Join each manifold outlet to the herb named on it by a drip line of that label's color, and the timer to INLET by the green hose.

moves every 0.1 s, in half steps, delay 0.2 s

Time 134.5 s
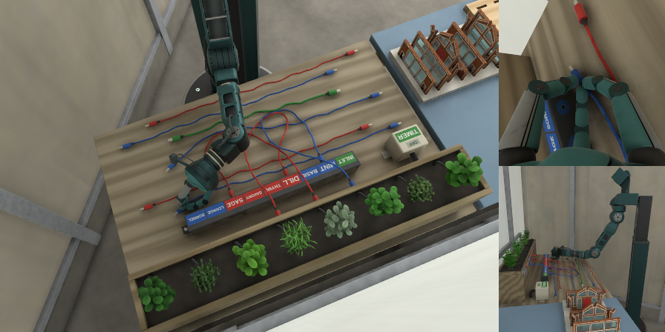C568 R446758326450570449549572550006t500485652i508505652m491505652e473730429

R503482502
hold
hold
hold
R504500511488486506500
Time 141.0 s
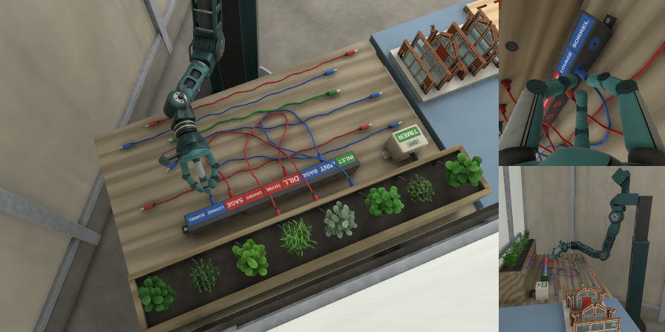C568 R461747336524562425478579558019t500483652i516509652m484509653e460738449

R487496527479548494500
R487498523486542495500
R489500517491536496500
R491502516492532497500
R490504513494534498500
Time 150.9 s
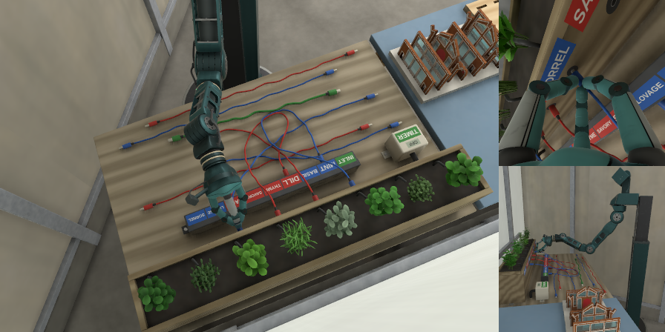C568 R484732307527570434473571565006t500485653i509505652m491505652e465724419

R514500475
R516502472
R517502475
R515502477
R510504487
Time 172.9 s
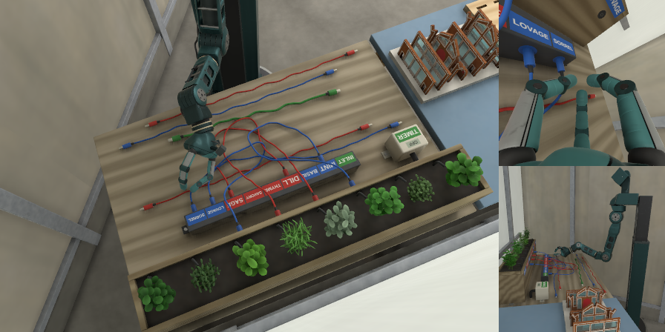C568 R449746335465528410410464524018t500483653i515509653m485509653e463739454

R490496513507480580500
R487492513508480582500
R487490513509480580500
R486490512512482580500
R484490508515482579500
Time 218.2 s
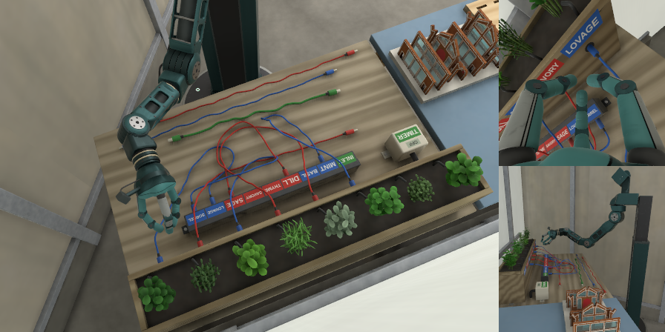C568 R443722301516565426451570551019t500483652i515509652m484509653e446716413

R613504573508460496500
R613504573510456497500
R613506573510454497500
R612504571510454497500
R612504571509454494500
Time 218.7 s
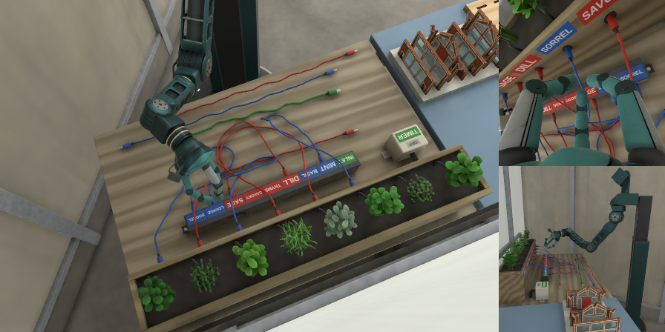C568 R471723321539569439438568538018t500483652i515509652m484509653e453724420

R614504572509454494500
R613504573511452496500
R611504572510452497500
R609504571510454497500
R609506571511456496500
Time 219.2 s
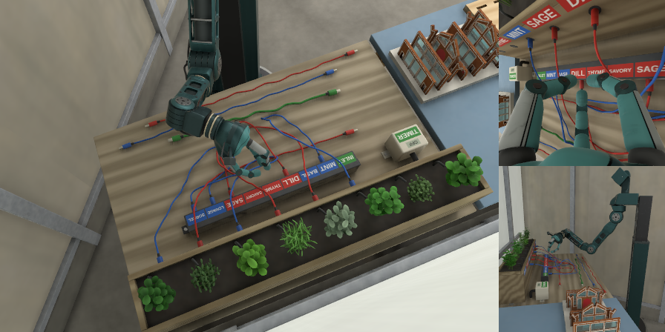C568 R503724342562572469428568514018t500483652i515509652m484509653e460725422

R612508571511458496500
R612510571508458496500
R609516571507460498500
R608522570507464498500
R601534565507468498500
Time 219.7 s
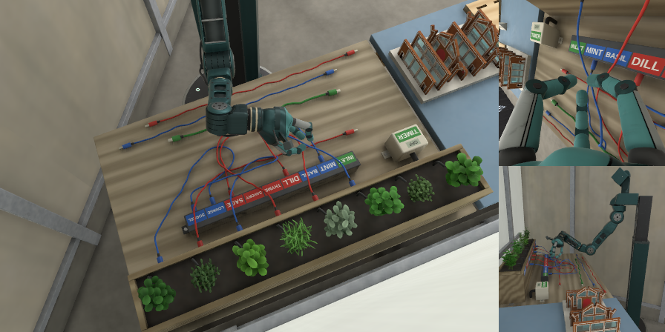C568 R529726360569572497428569494018t500483652i515509652m484509653e470725420

R592546558507472498500
R568560542507478498500
R547566528504484498500
R526564515501490498500
R517552508501494498500
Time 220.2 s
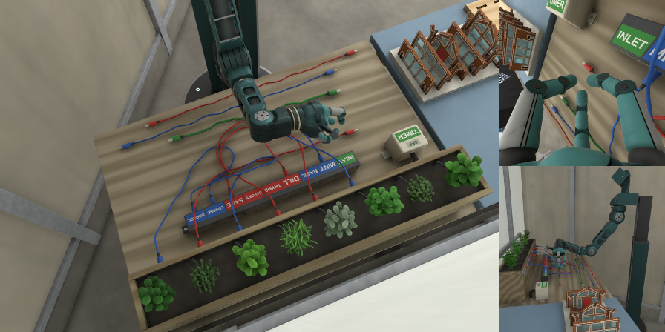C568 R554738377568570521433571479018t500483652i515509652m484509653e482724422

R508530503
hold
hold
R498500499
hold
R500504500t500502500i498499500m503498500
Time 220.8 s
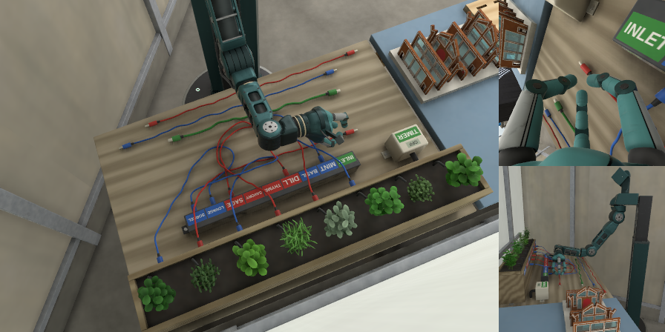C568 R557747378568569524435572476018t500483652i515509652m484509653e483724422

R512516504t500504499i495497498m506497498
R521532509499502502500t500513494i483490490m518490490
R526542512t500502499i496498498m504498498
R524542511500502500500t500509496i489494494m512493493
R517526508500502500500t500495503i506503504m494504504
R506510502
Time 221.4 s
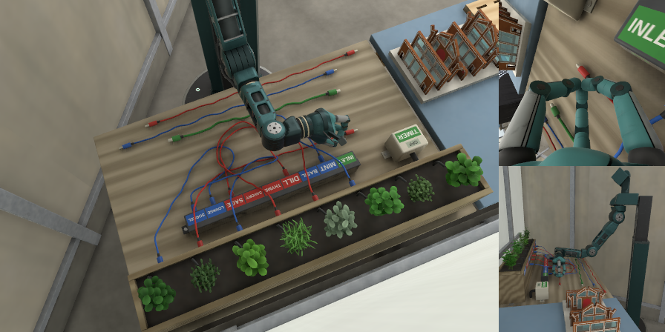C568 R560753380568570523434571477000t500490649i507504648m494504649e485724423

hold
hold
R506512502
R514524505
R512526504
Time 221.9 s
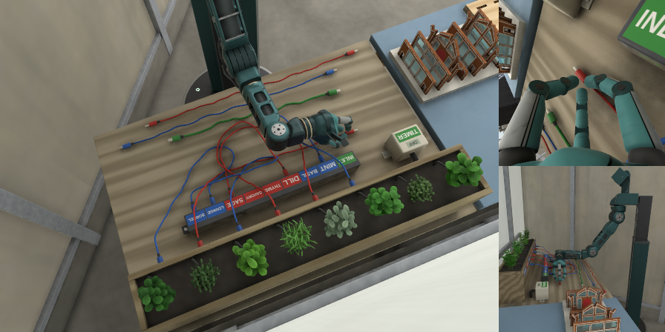C568 R563756381568570523434571477011t500486652i512507652m488507652e486725424

R504518501
hold
R500504500
hold
hold
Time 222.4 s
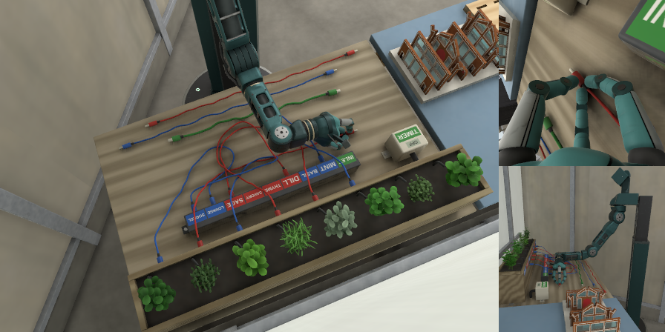C568 R564760381568570523434572477011t500485652i512507652m488507652e487724424

Ri490494496m509495496
Ri483490491m517490491
R500502500m515491492
Ri487493493m513493493
hold
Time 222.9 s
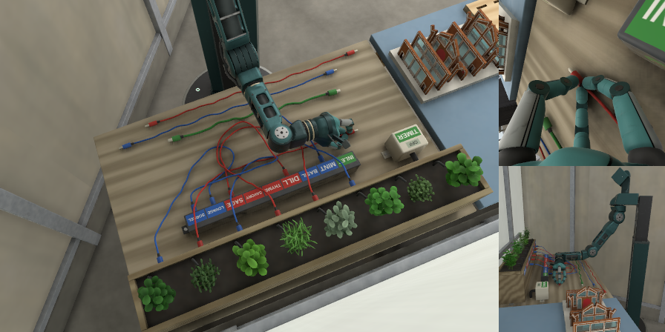C568 R565761381568570523434571477007t500485652i509505651m491505651e487724424

hold
hold
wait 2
R498484499
R496466499
R490446497
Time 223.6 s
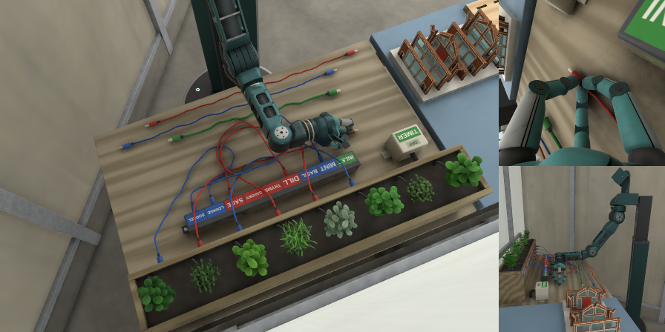C568 R564761381568570523434571477006t500486652i508505652m491505652e487724424

R485440496
R488456496
R496482499
hold
R501500498501500498500
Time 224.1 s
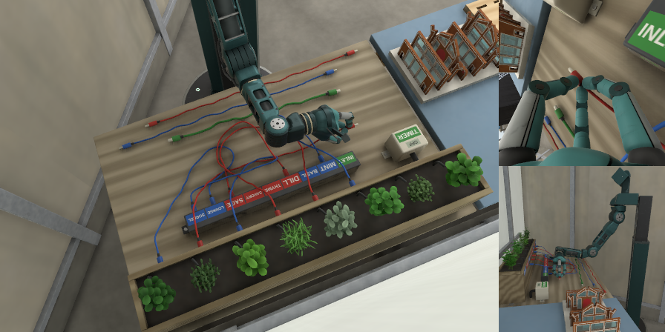C568 R562749381568570523434571477006t500486652i508505652m491505652e485725424

hold
hold
R490488533
R479478567
R464472596
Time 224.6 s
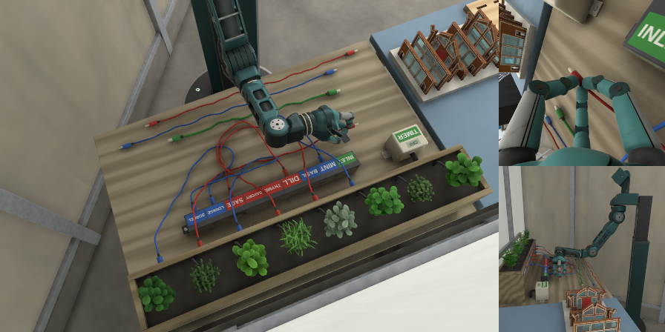C568 R562749380568569523434572478006t500486652i508505652m491505652e485725424

R451470604
R431476601
R411484590
R397490580
R390494572
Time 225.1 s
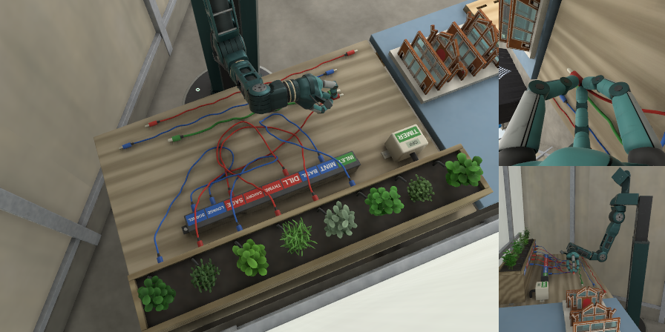C568 R549743404568570522434572478006t500486652i508505652m491505652e477736443

R382496553502504501500
R377498529502510501500
R374500497502520501500
R375500470500532500500
R378500455502542501500
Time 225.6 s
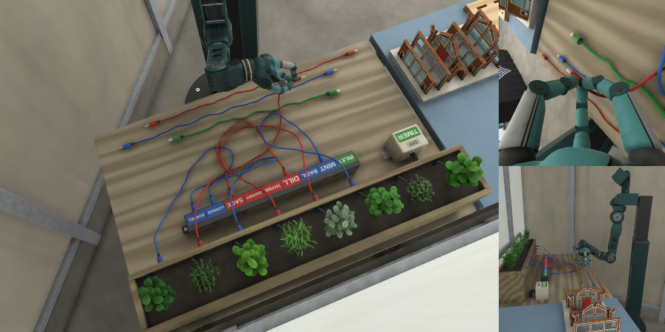C568 R520741418569569519433572482006t500485652i508505652m491505652e466740463

R381500452500548503500
R385502453500550503500
R390502453500552503500
R396502456500552503500
R404502452499552502500
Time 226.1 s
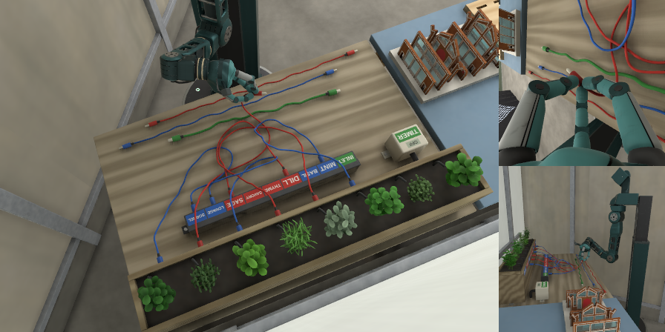C568 R490741406571570491431572509006t500485652i508505652m491505652e464740467

R426504436499552502500
R455506418500552503500
R496508406500554503500
R531510400499554502500
R553510397499554502500
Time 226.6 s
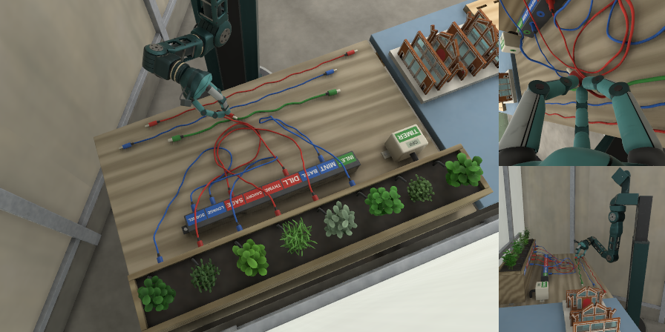C568 R472742392562570464440571536006t500485652i509505652m491505652e463740467

R557512395499552502500
R553516394499548502500
R546524397499542502500
R534532410497534500500
R520538427497526500500
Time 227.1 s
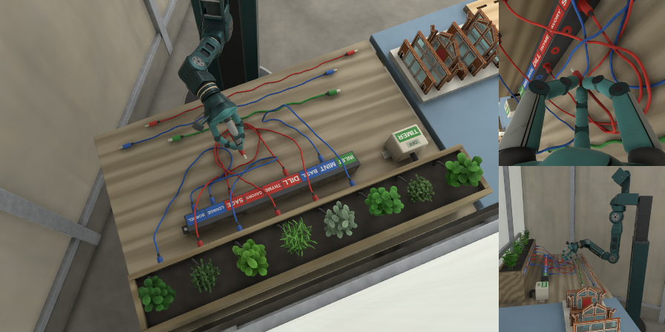C568 R484746363538571441463570561006t500485652i509505652m491505652e466741470

R508536443497516500500
R504526455499510502500
R501516473
hold
hold
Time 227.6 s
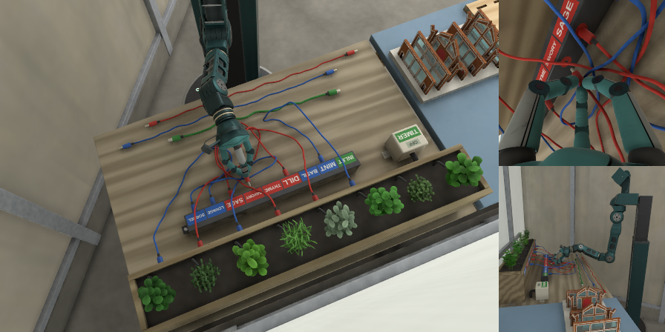C568 R488753347527571435473570566006t500485652i509505652m491505652e466740461

hold
hold
R502502497486498495500
R502502494477496490500
R499504492482498494500
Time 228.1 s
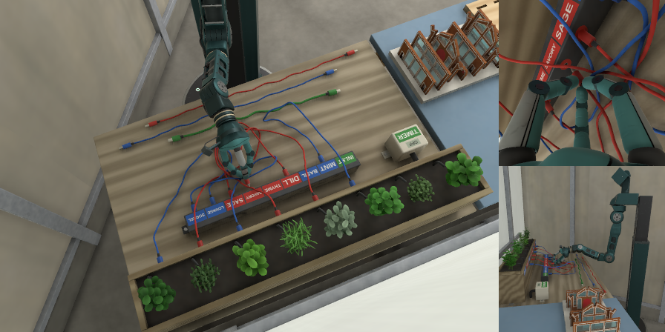C568 R488754347527571434473571565006t500485652i509505652m491505652e466740460

R500500490
R504500488498500499500
R506500489
R505500486
R507498485
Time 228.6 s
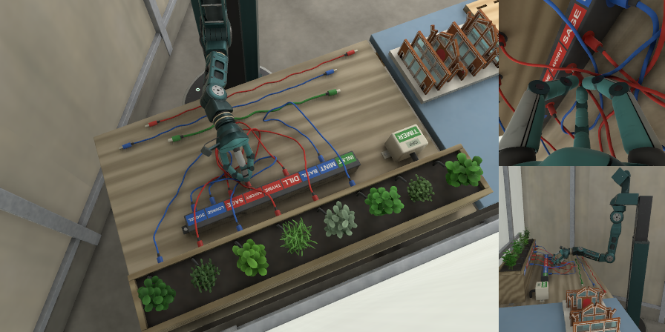C568 R488754345530562428475578557006t500485652i509505652m491505652e466740462

R507498485
R507500485
hold
hold
R504500495
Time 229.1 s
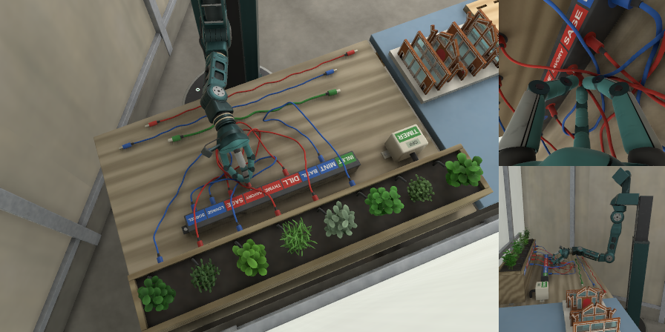C568 R489754344531563428476578558007t500485652i509505652m491505652e466740460

R499500504
R496502512
R492502517
R495500514
hold
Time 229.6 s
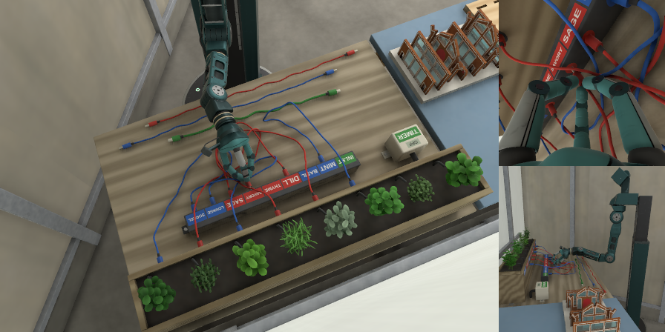C568 R488754345531562428476578557006t500485652i509505652m492505652e466740462

hold
hold
R500500500
hold
R501500498496500499500
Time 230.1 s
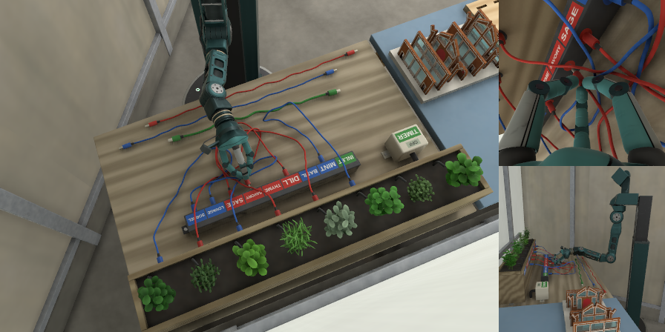C568 R488754346531562428476578557006t500485652i509505652m492505652e466740464

R503502492494502498500
R505502486
R508500483
R504500488
hold
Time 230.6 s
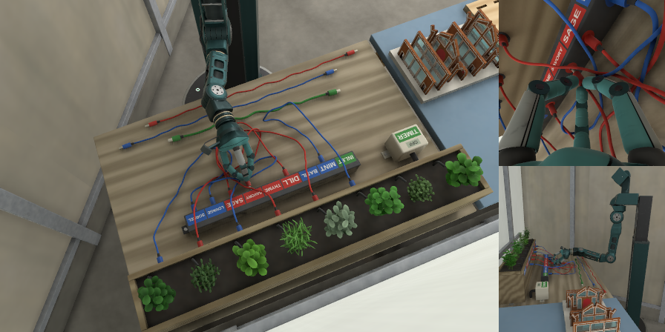C568 R488754345531560426477580555006t500485652i509505652m492505652e466740463

hold
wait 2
R501500496
R502500494
R503500492
R504500491
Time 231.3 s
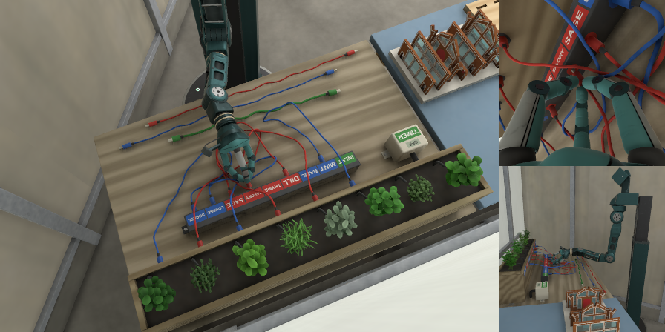C568 R489754344531560426477580555006t500485652i509505652m491505652e466740462

hold
R503500492498500499500
hold
hold
hold
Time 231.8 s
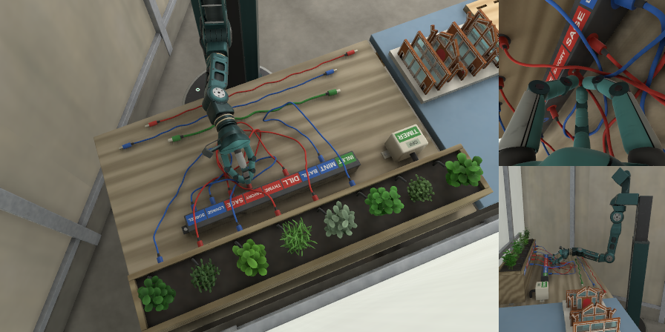C568 R489754343531560426477580555006t500485652i509505652m491505652e466740461

R504500491
R508500483
R510498480
R511496478
R512498474
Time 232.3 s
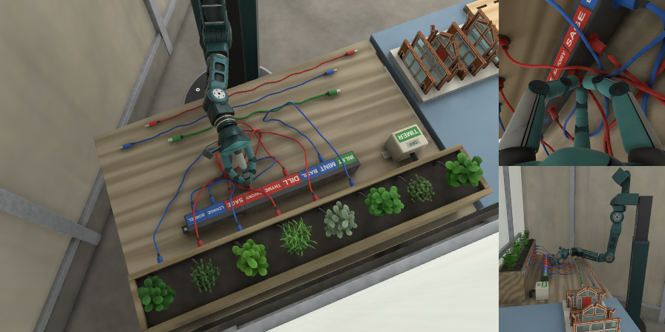C568 R490754342531560426477580555006t500485652i509505652m491505652e466740460

R515498474
hold
R511498483
R506498492
R500498503
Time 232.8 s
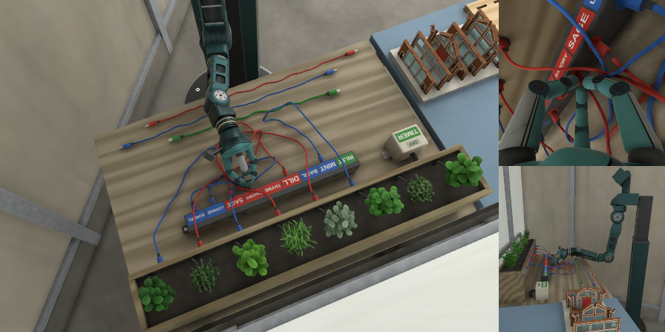C568 R490754341530560426477580556007t500485652i509505652m491505651e466740458

R498500506
R497500508
hold
hold
hold
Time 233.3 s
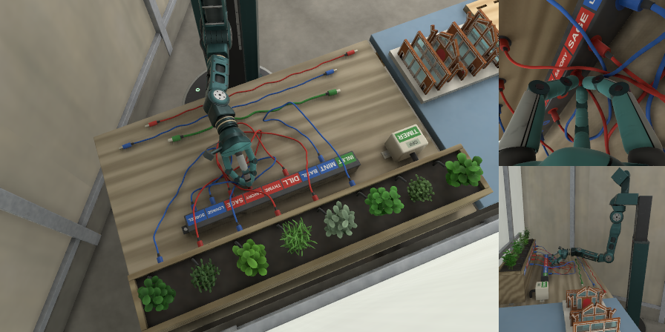C568 R490754341531560426477580555006t500485652i509505652m492505652e466740460

R501500498t500496501i508505501m491505501
R502498494t500496500i510506500m490506500
R500494497i511506501m489506501
R496488505i509505501m494503501
R491476521500498500500i507504501m500500501
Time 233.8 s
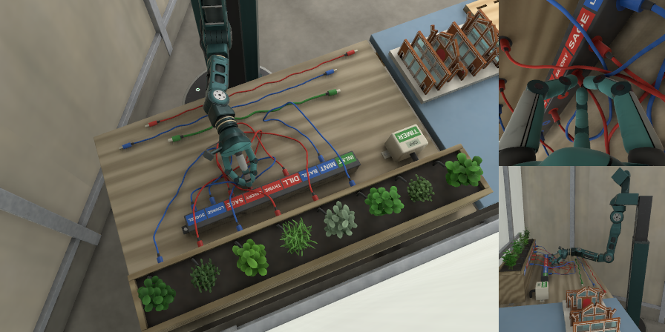C568 R490754341531559426477580555014t500483653i512507651m487507652e466740459

R488462536500494500500m502499500
R493444552500486503500i501500501
R500434566500476503500i496498500
R516424575502464504500i495497500
R534424581502456504500
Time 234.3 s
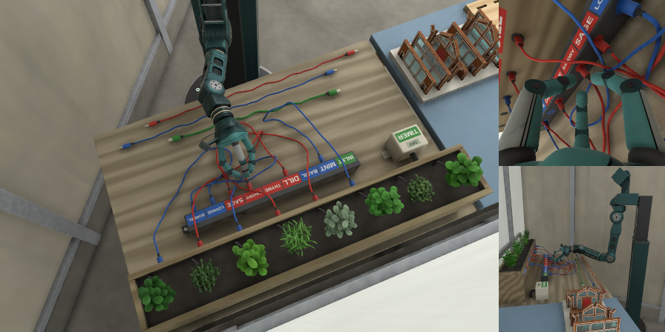C568 R488746347534560427474580554025t500482652i521512652m483510653e466740463

R550432583502448504500
R560448586502444504500
R570466583504442505500
R574480581504442505500
R578486579503440502500
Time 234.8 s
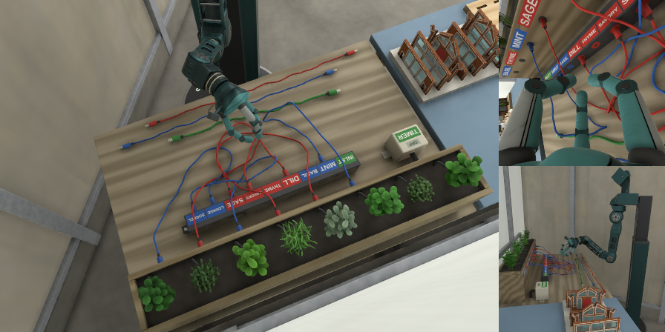C568 R496730366554562443455578543021t500482652i516509652m483510652e465740464

R579490578503440502500
R582496578504440505500
R583502576504440505500
R587516577503442502500
R587530577503444502500
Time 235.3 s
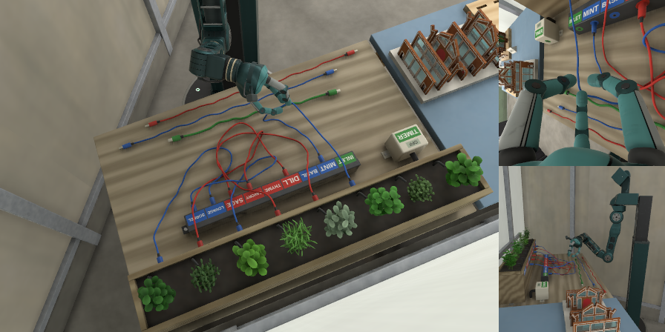C568 R517726390572567480435575514021t500482652i516509652m483510652e465740457

R581546569503450502500
R572556557503456502500
R558562542502466501500
R544562528502474501500
R528556519502484501500
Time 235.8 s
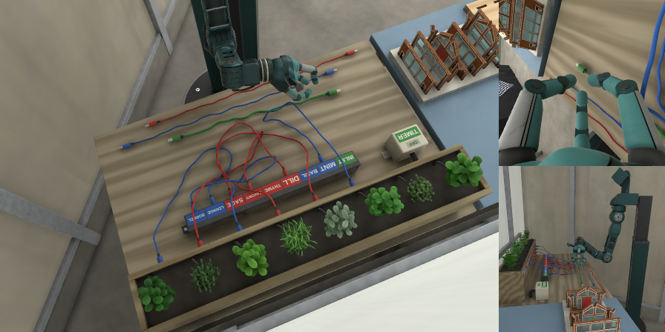C568 R538735409571569514432572485021t500482652i516509652m483510652e470739454

R519546512500490500500
R510528507
hold
hold
hold
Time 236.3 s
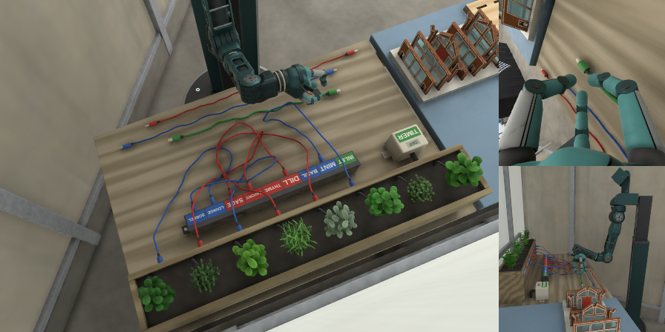C568 R545747414567570525435572476021t500482652i516509652m483510652e472739455

R512514504500504500500
R526530509500508500500
R533540515500510500500
R532538514500510500500
R526536509
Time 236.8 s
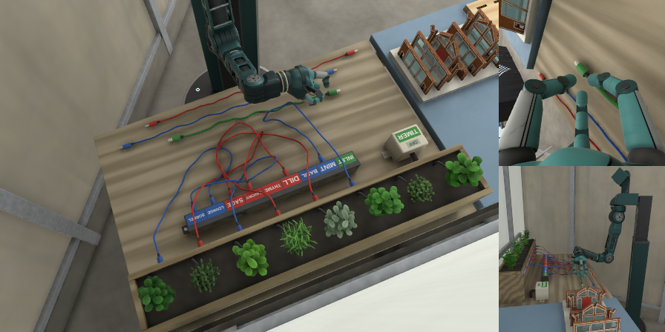C568 R547750415568570523434572478021t500482652i516509652m483510652e471739457

R520534507
R512528504
R504518501
R500508500
hold
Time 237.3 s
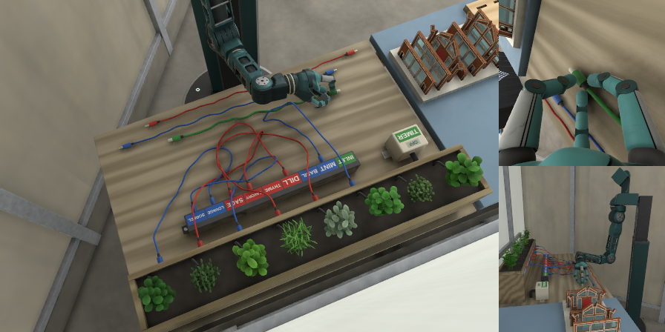C568 R554760418569570520433572480021t500482652i516509652m484509652e471740460

hold
Ri481489493m519489493
Ri480489492
hold
Ri486492493
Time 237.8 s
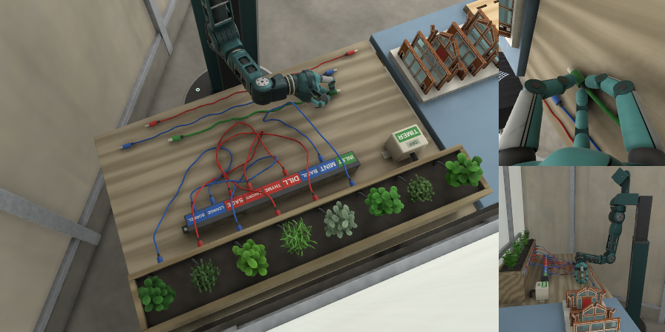C568 R553761418569570520433572480012t500482652i510506651m489506651e471740460

hold
R501500498m514492492
hold
hold
hold
